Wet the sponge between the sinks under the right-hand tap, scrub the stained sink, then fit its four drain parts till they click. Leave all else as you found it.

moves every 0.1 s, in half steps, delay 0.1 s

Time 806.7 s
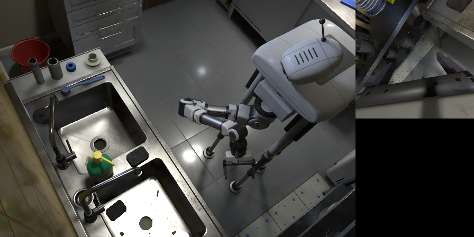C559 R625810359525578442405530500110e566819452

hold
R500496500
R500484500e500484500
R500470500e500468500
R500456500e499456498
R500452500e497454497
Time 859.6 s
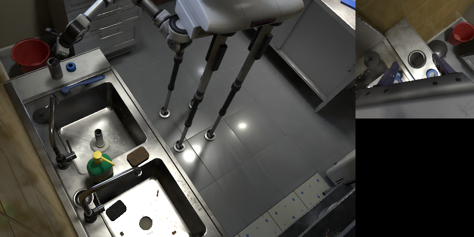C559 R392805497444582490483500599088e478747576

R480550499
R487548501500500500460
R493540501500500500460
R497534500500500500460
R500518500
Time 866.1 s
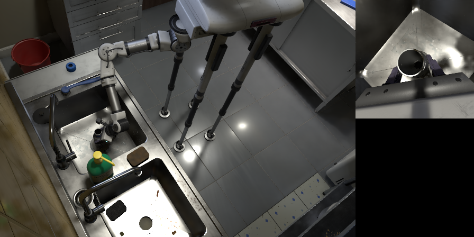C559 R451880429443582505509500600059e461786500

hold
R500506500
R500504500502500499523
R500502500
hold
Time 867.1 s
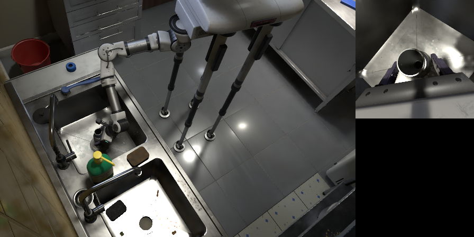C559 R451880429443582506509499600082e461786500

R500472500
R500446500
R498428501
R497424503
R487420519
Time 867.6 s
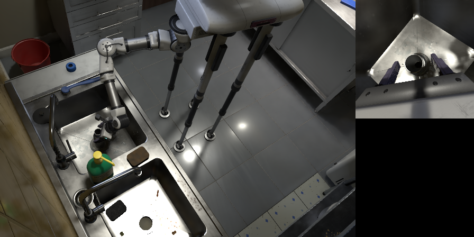C559 R451866430443582506509499600082e459777503

R479418540499498498500
R472420559e489432579
R466424570500498500500e496430583
R464428574500496500500
R464432574
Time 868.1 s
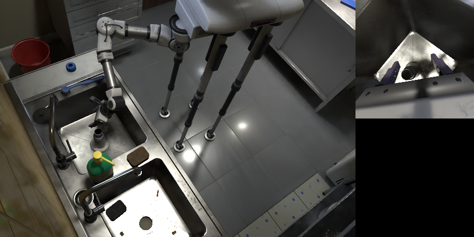C559 R442843447444582504506500600082e458760524

R465430576500498500500
R465430576500498500500
R464434580499496498500
R464440583500496497500
R459452587502496499500e537488606
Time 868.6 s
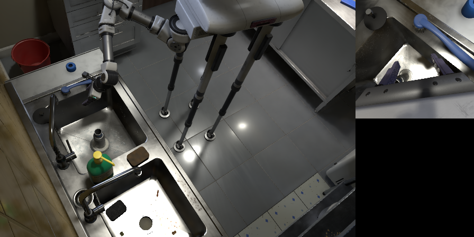C559 R433827466444583502504500600082e465746550

R453464589500496500500e540508606
R449482593500494500500e546504598
R448492596500494500500e551494585
R447500594500494500500e552496577
R447504594500492500500e551502570
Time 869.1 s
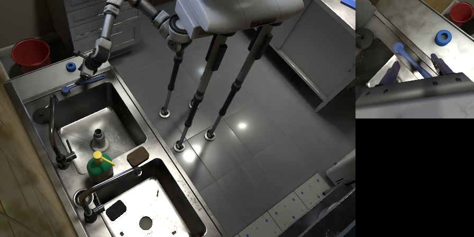C559 R419822494445583498497500600082e477746575

R449508593499492498500e550506563
R453508589499492498500e546506553
R464506569500494500500
R474502547500496500500
R486500523
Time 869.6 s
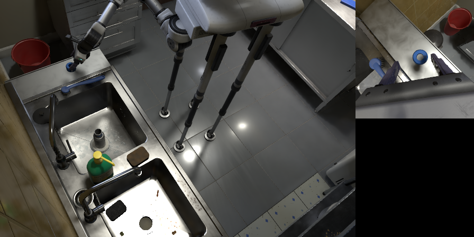C559 R408824512446584495492501600082e488748587

hold
R500500500
hold
hold
R492520499
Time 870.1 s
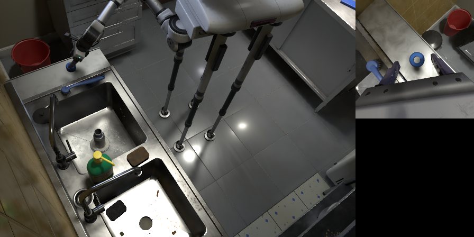C559 R408824512446584495492501600082e488748588

R483542499
R483552499
R489548499501500502460
R494542500503500500460
R499532498500500500460
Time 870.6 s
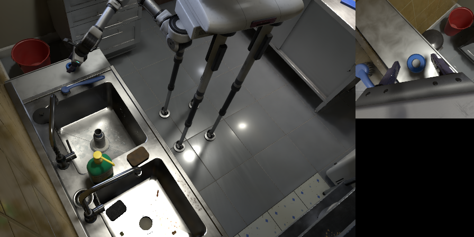C559 R405835512445584496492500600082e484756586

R500518500500500500500
hold
R500500500500500500460
R500500500500500500460
R500500500500500500490
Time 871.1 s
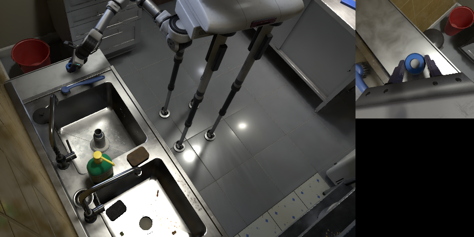C559 R405838512445584496492500600051e483758586

R500500500500500500490
R500500500500500500490
hold
hold
hold
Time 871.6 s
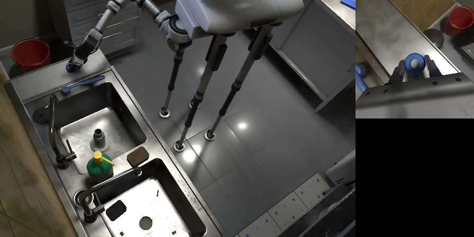C559 R405838512445584496492500600051e483757586

hold
R503474497
R508450491e506462495
R523440466500504500500
R542444442500506500500
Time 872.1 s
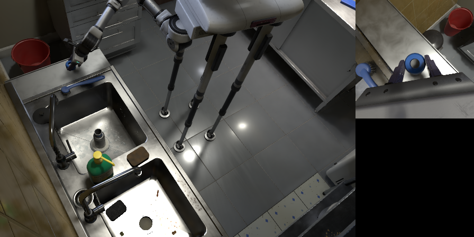C559 R408828507445584496493500600051e484751585

R553456427500508500500
R558466417500508500500
R561478415500506500500
R562488413500506500500e460484439
R561500412500506500500e455490428
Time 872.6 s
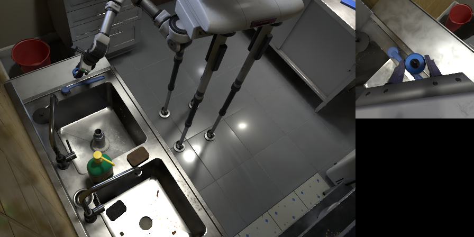C559 R423821487445583499499500600051e476746572

R562512410502506499500
R559526413
R558536414499504498500
R556546419
R553552421500504500500
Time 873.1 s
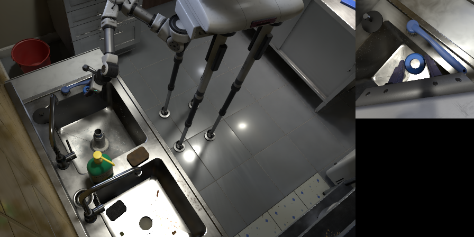C559 R441830462445584502504500600051e463751549

R550558424
R550560424500504500500
R552560425500504500500
R552560425500504500500
R550560427500504500500
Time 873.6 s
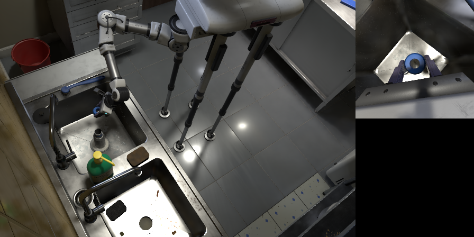C559 R453844444445584504508500600051e457765522

R547556432
R537544449500502500500
R525528465
R514514480
R508506491
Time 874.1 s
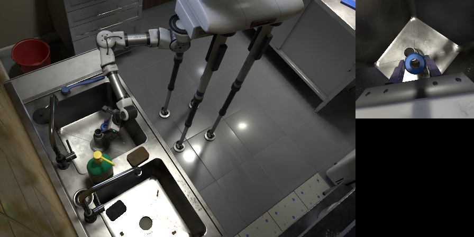C559 R462855431445584505509500600051e459774506

hold
hold
hold
hold
hold
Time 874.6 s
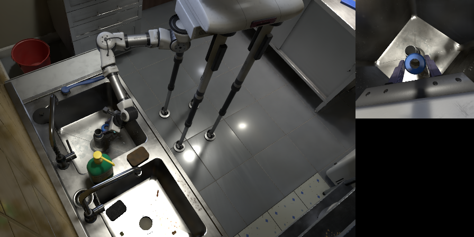C559 R462855431445584505509500600051e459774506

R478502496e500492500
R457506493
R449510494
R455512494
R470514497
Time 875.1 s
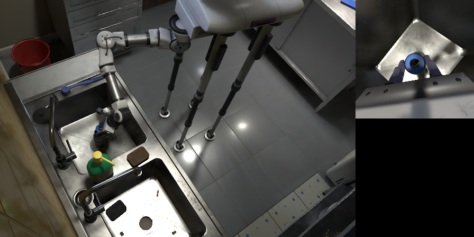C559 R452857430445584505509500600051e459774507

R487520498
R497522500
R500524500
R502524499
R503522500
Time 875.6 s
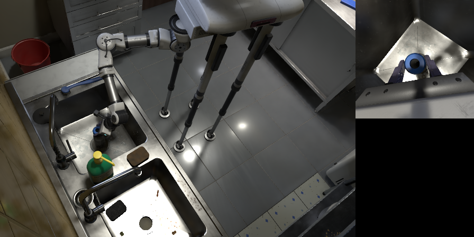C559 R451862429445583505509500600051e459777506

R503524500
R503530500
R503532500
hold
hold
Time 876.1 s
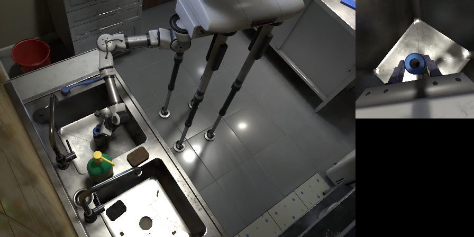C559 R451862429443582505509501600051e459778505

hold
R501516502
R501506502500500494525
R503502500
hold
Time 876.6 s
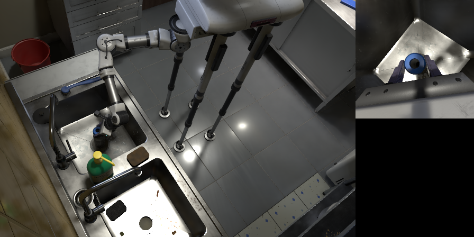C559 R451862429444583505509501600051e459777506

hold
R500500500
hold
hold
hold
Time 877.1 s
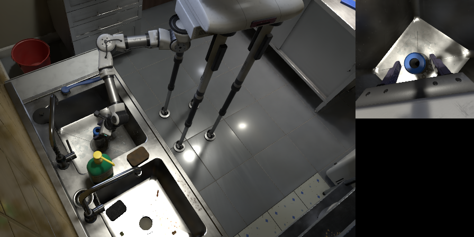C559 R451863429445584505509500600076e459777506

R503478500
R510454502
R521438503500496500500
R532432503501492502500
R545428503500490503500
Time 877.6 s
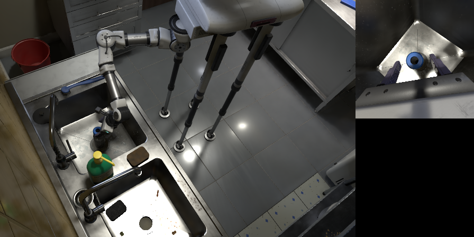C559 R457849430445583503505500600076e458770508

R556428504500488503500
R562428504501486502500
R562430504501486502500e504452499
R558432502500488503500
R554436503501488502500
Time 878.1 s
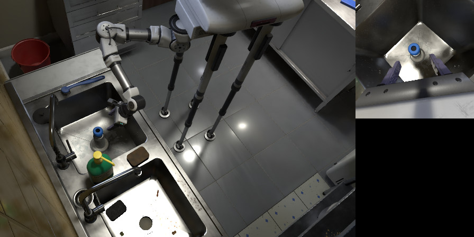C559 R472831431443582497494500600076e459758508

R541452501500490500500
R528468502500494500500
R514484501
hold
hold
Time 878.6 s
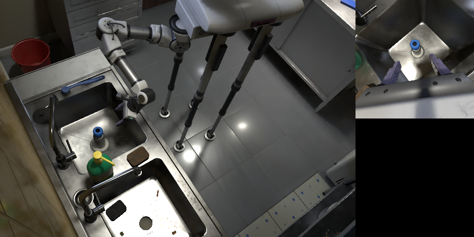C559 R478823432443582494489500599076e460754507

hold
hold
hold
hold
hold
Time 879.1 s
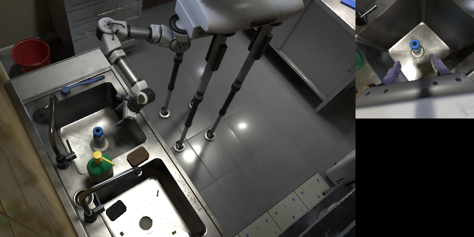C559 R478824432443582494489500599076e460754507

hold
hold
hold
hold
hold
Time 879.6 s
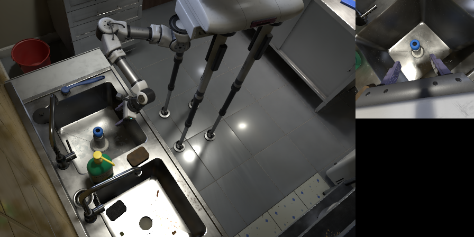C559 R478824432443582494489500599076e460754507

hold
hold
hold
hold
hold
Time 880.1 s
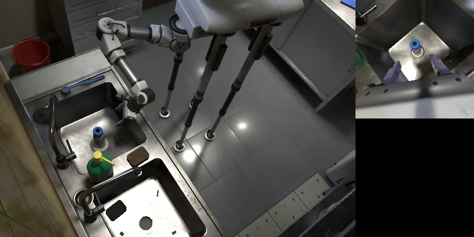C559 R478824432443582494489500599076e460754507

done
